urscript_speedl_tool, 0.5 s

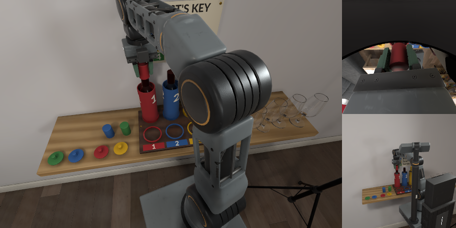R -95 326 465, 0 100 0, 95 0 33, 36. Base. Camera 592, 0 77 64, 100 0 0

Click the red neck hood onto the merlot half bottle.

speedl(in_tool([0.000, 0.002, 0.062, 0.00, 0.00, 0.00]), a=5)
rq_move(255)
set_base([0.000, 0.000, 0.000])
